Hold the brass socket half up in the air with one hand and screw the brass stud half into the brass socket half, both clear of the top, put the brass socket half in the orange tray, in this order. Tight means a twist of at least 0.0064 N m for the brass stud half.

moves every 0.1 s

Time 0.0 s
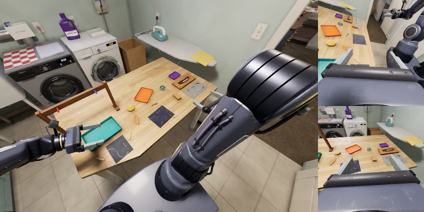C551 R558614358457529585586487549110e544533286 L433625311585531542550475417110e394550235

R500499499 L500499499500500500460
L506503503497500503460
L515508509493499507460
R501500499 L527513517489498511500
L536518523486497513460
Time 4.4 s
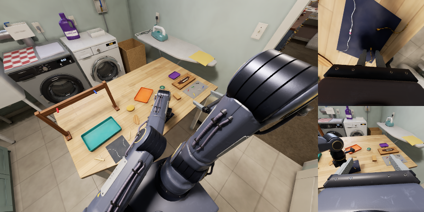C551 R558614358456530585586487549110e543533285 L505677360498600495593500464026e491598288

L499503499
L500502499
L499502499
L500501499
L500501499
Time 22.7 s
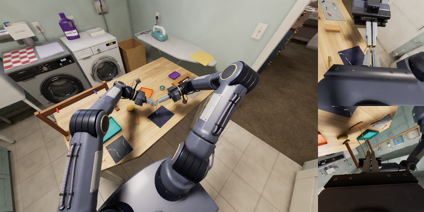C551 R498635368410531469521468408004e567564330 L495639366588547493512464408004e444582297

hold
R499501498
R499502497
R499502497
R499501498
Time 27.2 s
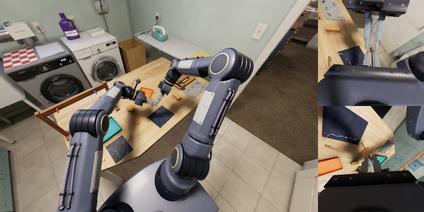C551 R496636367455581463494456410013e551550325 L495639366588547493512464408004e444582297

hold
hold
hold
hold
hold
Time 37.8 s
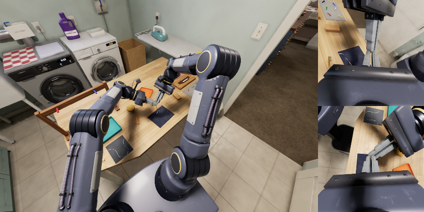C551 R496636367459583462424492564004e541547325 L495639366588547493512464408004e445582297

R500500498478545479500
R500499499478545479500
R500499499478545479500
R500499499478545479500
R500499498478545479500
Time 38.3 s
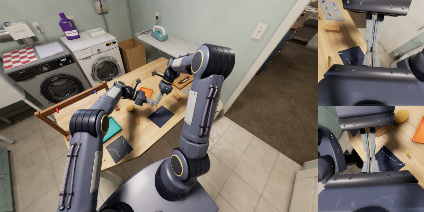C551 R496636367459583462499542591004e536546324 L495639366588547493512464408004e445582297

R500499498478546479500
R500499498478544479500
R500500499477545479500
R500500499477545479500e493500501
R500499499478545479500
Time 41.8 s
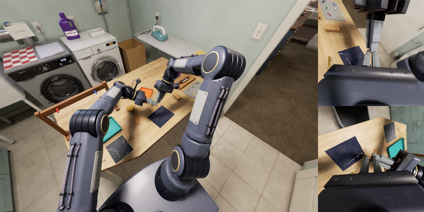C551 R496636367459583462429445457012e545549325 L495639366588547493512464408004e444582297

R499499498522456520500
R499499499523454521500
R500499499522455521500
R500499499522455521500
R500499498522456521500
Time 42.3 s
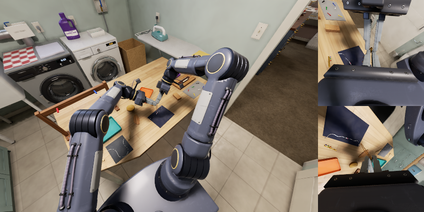C551 R496636367459583461508461408012e549551326 L495639366588547493512464408004e444582297

R500499498523455521500e512506503
R500499498523456520500
R500500499523455520500
R499499499522456520500
R499499499515471514500
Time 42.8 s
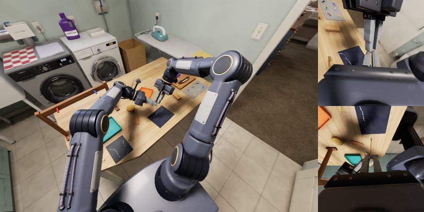C551 R496636367459583462578510438012e555553327 L495639366588547493512464408004e444582297

R500499499506488506500
R500499498
hold
hold
hold
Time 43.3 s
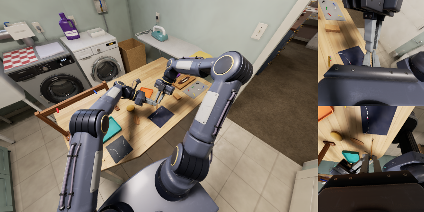C551 R496636367459583462580513442012e555554327 L495639366588547493512464408004e444582297

R500499499500500500497
hold
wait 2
R500499498500500500497
R500499498500500500497
hold
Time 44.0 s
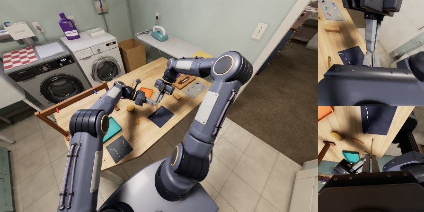C551 R496636367459583462580513442004e555554327 L495639366588547493512464408004e444582297

hold
R500499498496508496500
R500499498488525488497
R500499498481539482500
R500499499478544479500
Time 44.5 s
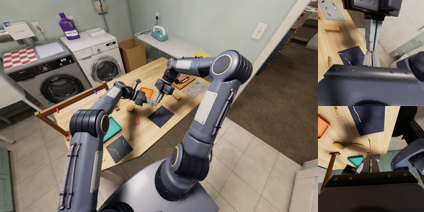C551 R496636367459583462559493420004e553552327 L495639366588547493512464408004e444582297

R500499499477545479506
R500499499478545479500
R500499498478545479500
R500499498478545479500
R500499498478545479500
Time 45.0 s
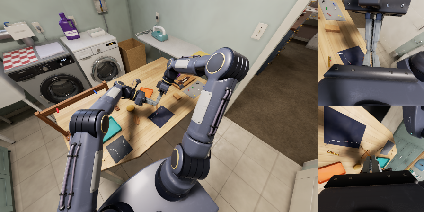C551 R496636367458583462485453413004e549550326 L495639366588547493512464408004e444582297

R500499499477546479500
R500499499477545479500
R500500499477545479500
R500500499478545479500
R500499499478545479500
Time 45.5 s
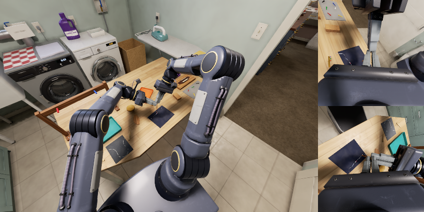C551 R496636367458583462414451488004e544548325 L495639366588547493512464408004e445582297

R500499499478545479500
R500499499478545479500
R500499498478546479500
R500499498478545479500
R500499498477545479500
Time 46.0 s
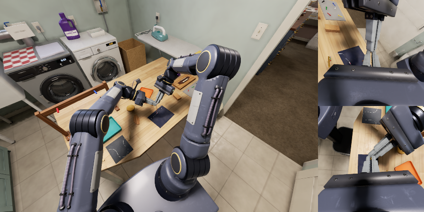C551 R496636367458583462428495569004e540547324 L495639366588547493512464408004e445582297

R500500499477545479500
R500500499478544479500
R500499499478544479500
R500499498478545479500
R500499498478546478500
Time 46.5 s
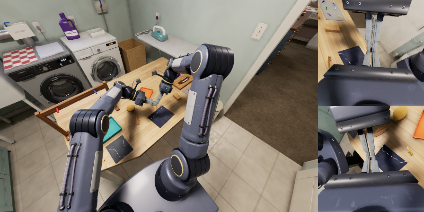C551 R496636367458582462497541591004e535546324 L495639366588547493512464408004e445582297

R500499498478545479500e494500500
R500500499478545479500
R500500499477546479500
R500499499478544479500
R500499498482537483500
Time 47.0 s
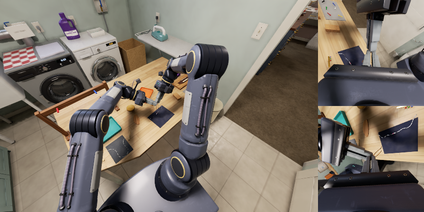C551 R496636367458583462574555539004e531545324 L495639366588547493512464408004e445582297

R500499498490520490500
hold
hold
hold
R500499499501500500510
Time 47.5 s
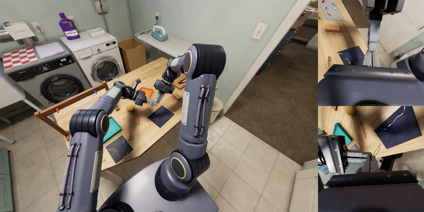C551 R496636367459583462587548511004e530545324 L495639366588547493512464408004e445582297

R500499499500500500508
hold
hold
R500499498505492504500
R500499498513475512500
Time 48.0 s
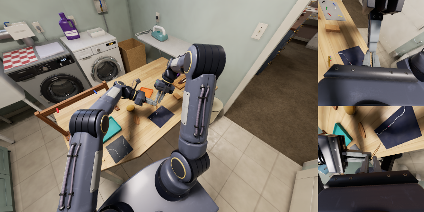C551 R496636367459583462585550516012e530545324 L495639366588547493512464408004e444582297

R500499498520461518500
R500499499522455520500
R499499499523454521500
R499499499522455521500
R500499498522456521500
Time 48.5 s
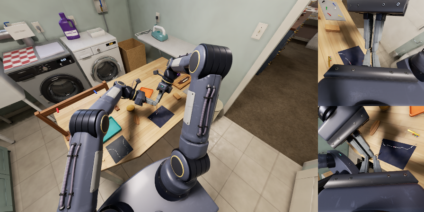C551 R496636367459583462527551582012e535546324 L495639366588547493512464408004e444582297

R500499498523455521500
R500499499523456520500
R500499499523454521500
R500499499522455521500
R500499498522454521500
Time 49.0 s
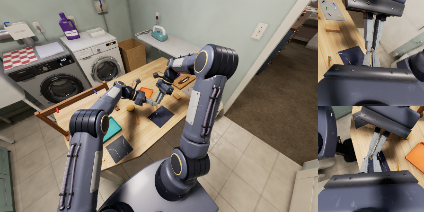C551 R496636367459583462443509582012e539547324 L495639366588547493512464408004e444582297

R500499498523454521500
R500499499523455521500
R499499499522455521500
R499499499522455520500
R500499498523455521500
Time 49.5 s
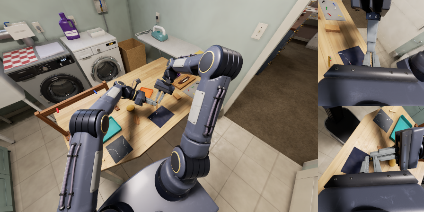C551 R496636367459583462409463519012e543548325 L495639366588547493512464408004e444582297

R500499498523455521500
R500499498522456520500
R500499499523455521500
R500499499523454521500
R500499499523454521500
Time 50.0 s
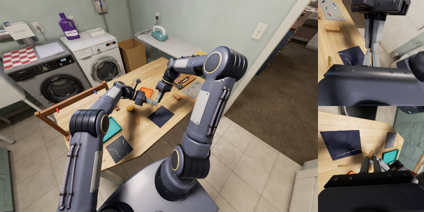C551 R496636367459583462456445429012e547549325 L495639366588547493512464408004e444582297

R499499499522455520500
R500499499523455521500e512507504
R500499498522455521500
R500500498523455521500
R499499498523455521500
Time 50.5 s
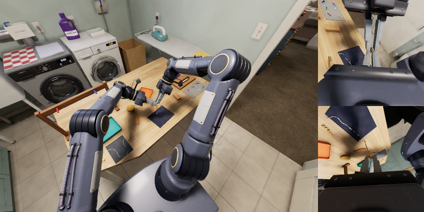C551 R496636367459583462533474409012e552552327 L495639366588547493512464408004e444582297

R499499499523454521500
R500499499519462517500
R500499499510480509500
R500499498503494503500
hold
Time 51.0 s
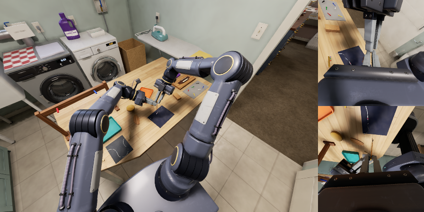C551 R496636367459583462581513442012e555554327 L495639366588547493512464408004e444582297

hold
R500499499500501500497
hold
hold
hold
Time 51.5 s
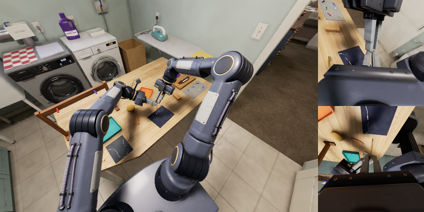C551 R496636367458583462580513442008e555554327 L495639366588547493512464408004e444582297

R499499498500500500497
hold
hold
R500499498
R500499498496508496500
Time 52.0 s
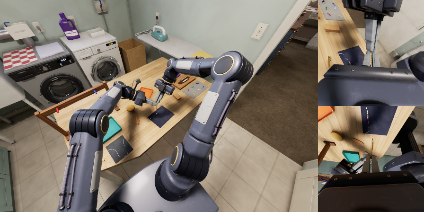C551 R496636367458583462580513442004e555554327 L495639366588547493512464408004e444582297

R500499498488525488500
R500499498481539482500
R500499498477545479500
R500499498477544480500
R500499499477545479500
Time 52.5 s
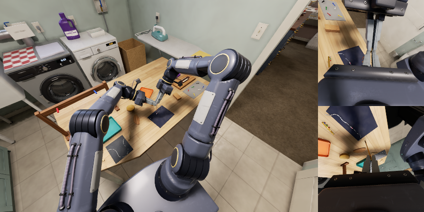C551 R496636367458583462529472408004e552551326 L495639366588547493512464408004e444582297

R500499499478545479500
R500499499478546478500
R500499498478545479500
R500500498477545479500
R500500499477545479500
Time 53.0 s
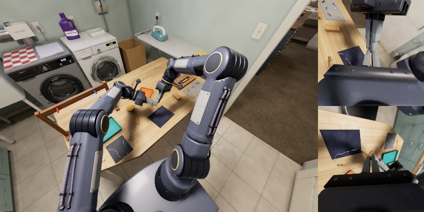C551 R496636367459583462451445433004e547549326 L495639366588547493512464408004e444582297

R500499499478545479500
R500499499478546479500
R500499499479544480500
R500499499478545479500
R500499499477546478500
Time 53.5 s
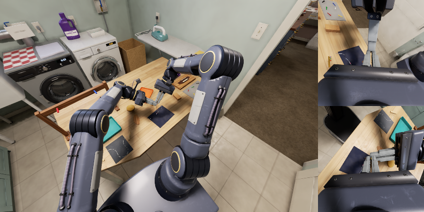C551 R496636367459583462409465524004e543548325 L495639366588547493512464408004e445582297

R500499499478545479500
R500500499478545479500
R500500499478545479500
R500500499478545479500
R500499499478546479500
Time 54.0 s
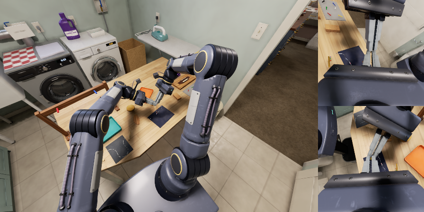C551 R496636367459583462454517587004e538546324 L495639366588547493512464408004e445582297

R500499498478546479500
R500499498478545479500
R500500498477545478500
R500500499477545479500
R500499499478545479500
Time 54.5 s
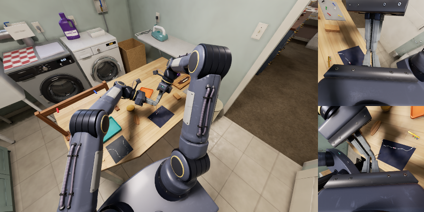C551 R496636367459583462540554574004e534546324 L495639366588547493512464408004e445582297

R500499498478545479500
R500499498478545479500e493500500
R500499498482537483500
R500499498490520490500
R500499498
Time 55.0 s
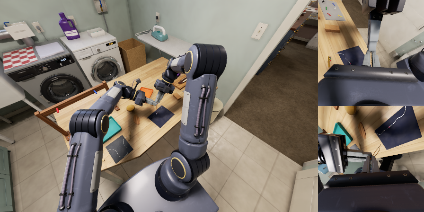C551 R496636367459583462586549512004e530545323 L495639366588547493512464408004e445582297

hold
R500499499500500500500
R500499498500500500510
R500499498500500500508
hold
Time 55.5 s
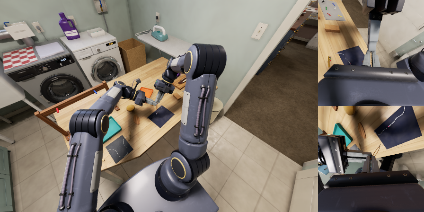C551 R496636367459583462587549512004e530545323 L495639366588547493512464408004e445582297

hold
hold
R500499499
R500499499504492504500
R500499499513475512500
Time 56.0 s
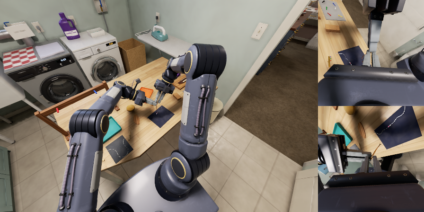C551 R496636367459583462585550516012e531545323 L495639366588547493512464408004e445582297

R500499499520461518500
R500499498522455520500
R499499498523454521500
R499499499523455521500
R500499499522455521500
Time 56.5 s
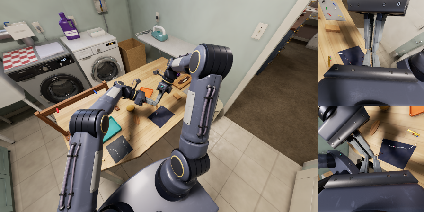C551 R496636367459583462527551582012e535545324 L495639366588547493512464408004e445582297

R500499499522455521500
R500500499523455521500
R500499498523455521500
R500499498523454521500
R500499498523454521500
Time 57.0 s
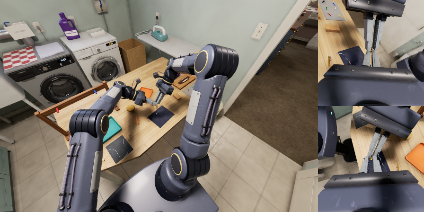C551 R496636367459583462443509581012e539547324 L495639366588547493512464408004e444582297

R500499499522455521500
R500499499522455521500
R499499499522455520500
R499499499523456520500
R500499498523455521500
